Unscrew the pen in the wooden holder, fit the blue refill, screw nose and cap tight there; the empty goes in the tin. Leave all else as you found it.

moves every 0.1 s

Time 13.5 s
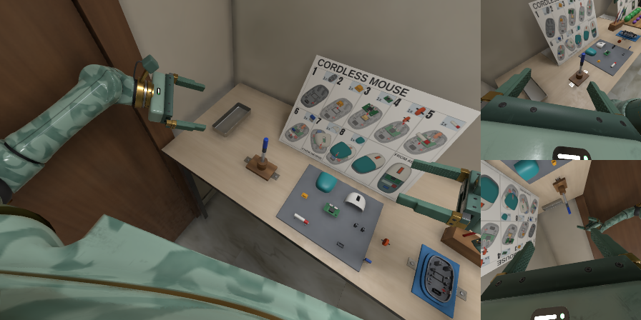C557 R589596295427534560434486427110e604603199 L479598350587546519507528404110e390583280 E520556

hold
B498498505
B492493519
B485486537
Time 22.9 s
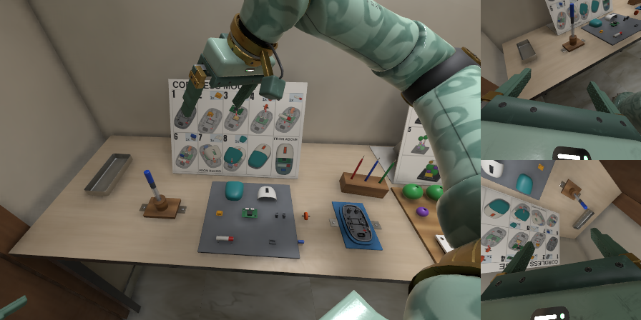C543 R490554337453585523427478435110e581536327 L400603278542546579572535441110e383567163 E470543

L506497507509509512500e499506507
L508496509510511515500e499507508
L510496510512512518500e499508510
L512495512514514520500e498507512
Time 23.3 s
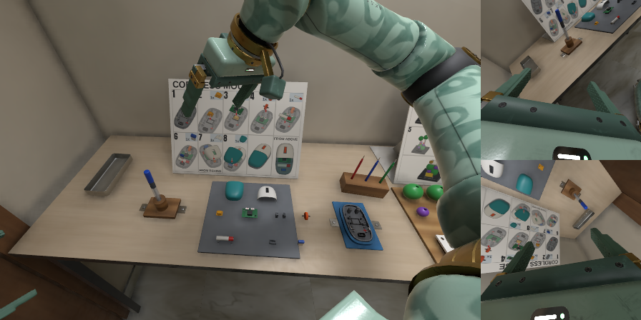C543 R490553337453585523427478435110e581536327 L404601282545543579548562439110e383570166 E470543

L513495513515516522500e498507514
L515493514517517524500e498507516
L518492516519519526500e497507518
L519491517521520529500e497507521
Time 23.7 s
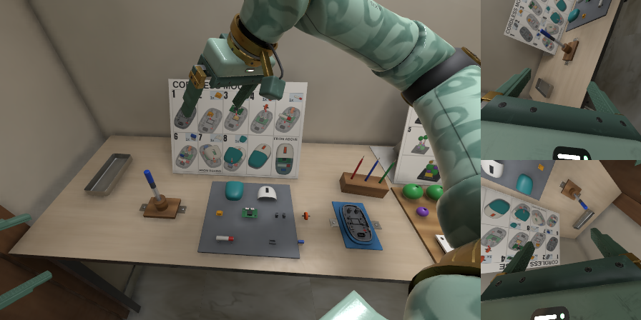C543 R490554337453585523427478435110e581536327 L411598289550540576504587452110e382573174 E470543

L521490518523521531500e496504522
L523489518524522532500e496501524
L525488518526524534500e496500527
L526487518527525536500e496498529
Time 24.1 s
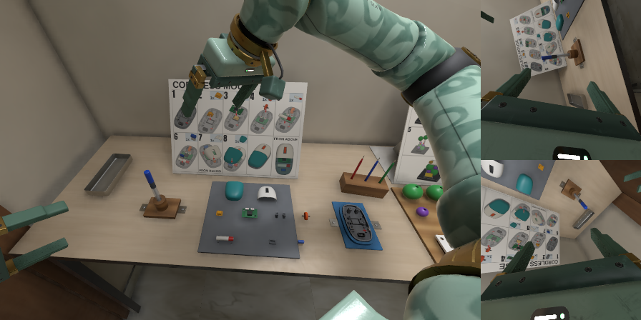C543 R490554337453585523427478435110e581536327 L421594297557539572450586494110e380574184 E470543

L527487518529526537500e495495530
L528487517530527538500e495491531
L528487515530528539500e496488531
L527487513531528540500e497485531
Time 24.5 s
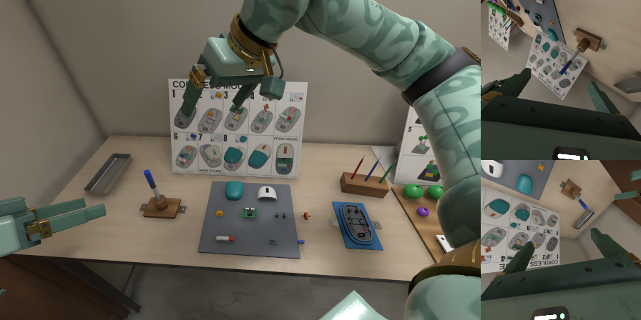C544 R490553337453585523427478435110e581536327 L433588304563542565422536551110e378571197 E470543

L526488513532529540500e497481531
L524490512531530540500e498478530
L522491510531530540500e499476528
L520492508531531540500e500473527
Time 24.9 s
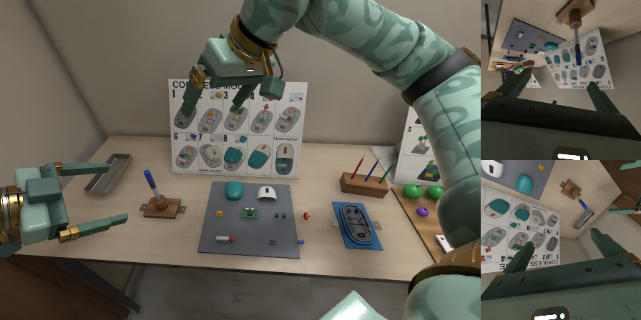C543 R490554337453585523427478435110e581536327 L443585309563551559454463581110e377562211 E470543

L516493507530531540500e501471525
L512493507528531539500e503469523
L509494507527531538500e504468521
L506495506525530537500e504467517
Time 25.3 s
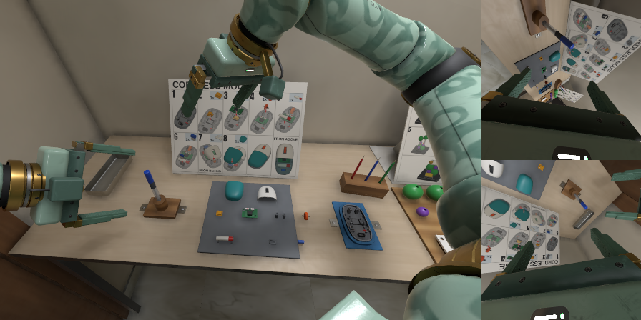C543 R490554337453585523427478435110e581536327 L448582313556562554524425561110e378549221 E470543

L503496505523529537500e506467516
L500495505521528535500e506468512
L497495505519527533500e507468510
L494495505517525532500e508470509
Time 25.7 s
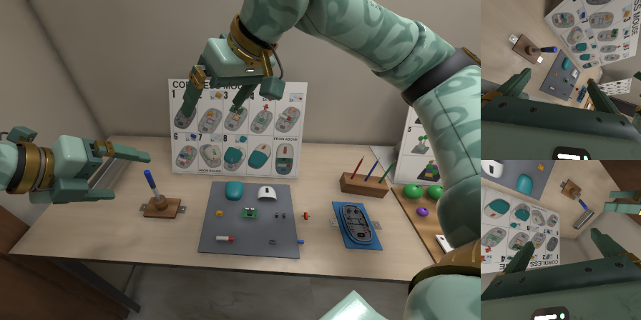C544 R490554337453585523427478435110e581536327 L447580315544572554578440517110e381535226 E470543

L492495504514523529500e508474507
L492495503512521527500e508475505
L491494503510519524500e508477504
L491494503508516522500e507479503
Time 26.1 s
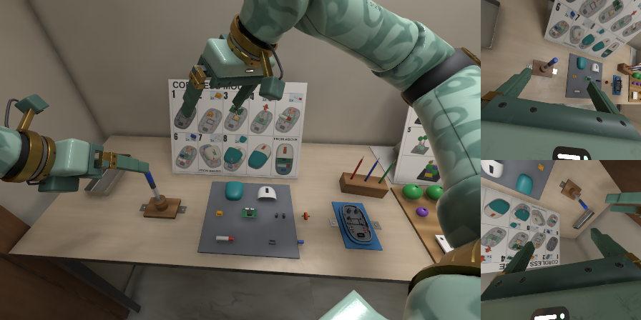C543 R490554337453585523427478435110e581537327 L443579317531578555595474482110e384525229 E470543

L491495502506513519500e506483501
L492496502505511515500e506485501
L494496502504509512500e504489500
L496496501503507509500e503492500
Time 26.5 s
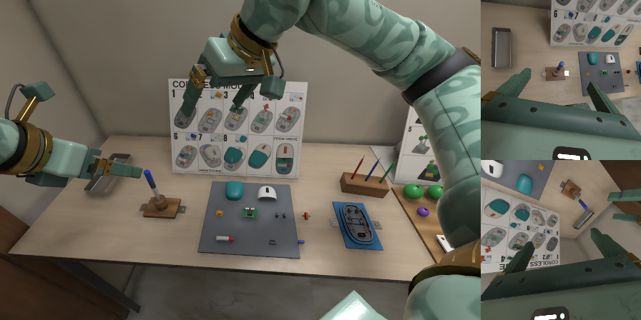C544 R490553337453585523427478435110e581536327 L440576318523580556594497466110e387518229 E470543

L497498500501504505500e502493499
L499499499500501502500
L500499499500500501500
hold
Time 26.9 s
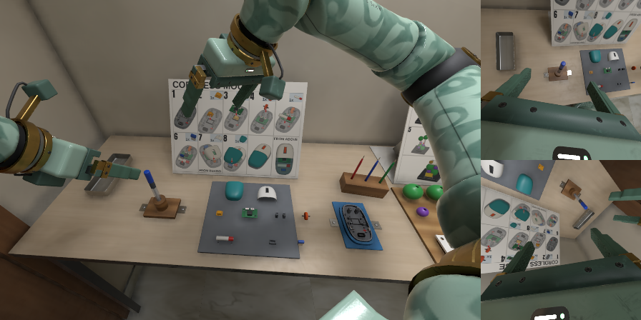C544 R490554337453585523427478435110e581536327 L439576318522580556593500464110e388516229 E470543

hold
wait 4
L501507501501500500460
L502516503501500499460
L504528506501500499460
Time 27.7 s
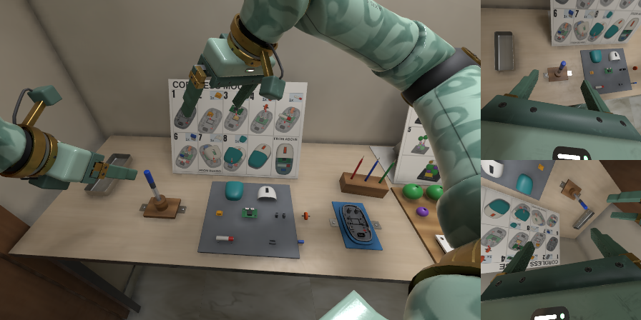C543 R490554337453585523427478435110e581536327 L440580319522579557593500464070e387518230 E470543

L504536510502500499478
L505537511
L505534511
L504525509501500500500
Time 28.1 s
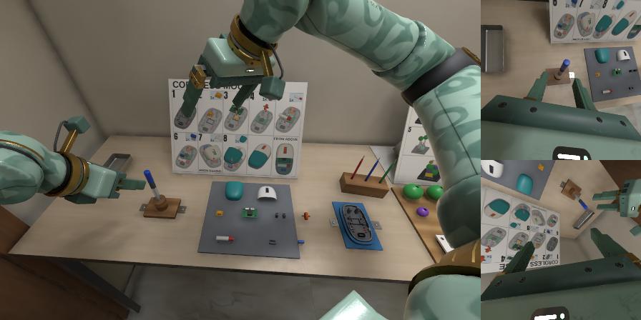C544 R490554337453585523427478435110e581536327 L442595323523579558593500464048e388528237 E470543

L503516506
L501507502
hold
L500499500
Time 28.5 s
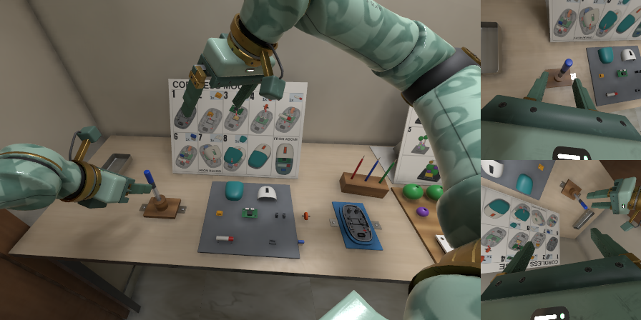C543 R490554337453585523427478435110e581536327 L442599325523578558593500464048e389531239 E470543

hold
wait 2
L502503502500500500489
L504508505500500500478
L506513509
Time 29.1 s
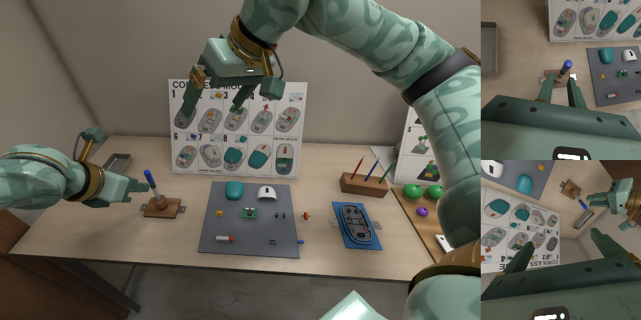C543 R490554337453585523427478435110e581536327 L443601326523578558593500464026e390532240 E470543

L507516511
L507514509
L505509506
L502504503
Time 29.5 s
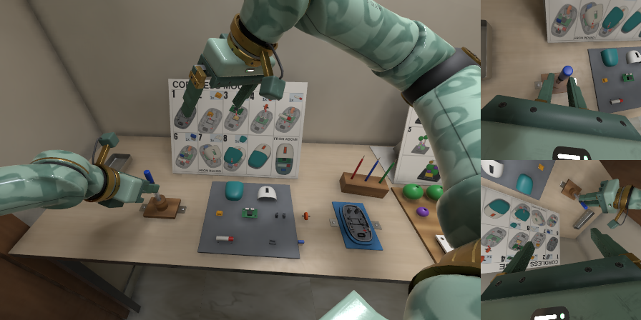C544 R490554337453585523427478435110e581536327 L446607330523578558593500464026e393536245 E470543

L501502501
hold
hold
L500499500500500500474
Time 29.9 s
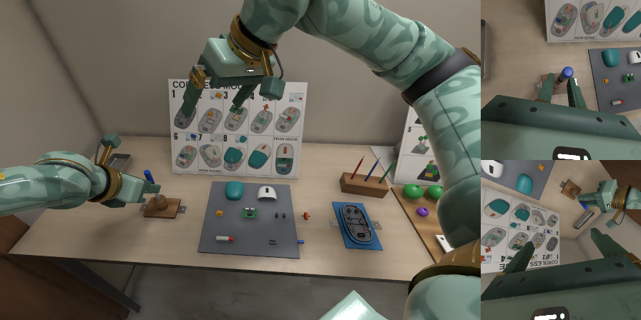C544 R490554337453585523427478435110e581536327 L446608331523578558593500464026e393537245 E470543

hold
hold
hold
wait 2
L501499499500494500500
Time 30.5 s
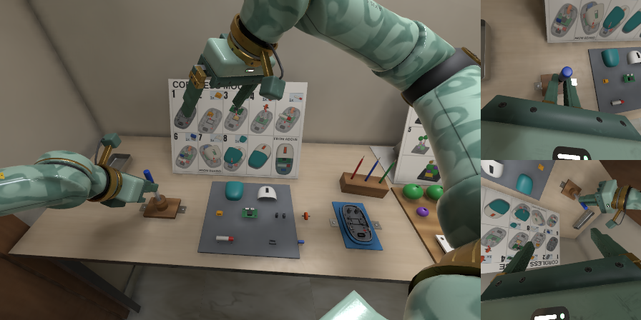C544 R490554337453585523427478435110e581536327 L446608331523578558593500464011e393537245 E470543

L501500499500487500500
L501500500500480500500
L501500500500474500500
L501500500500471500500
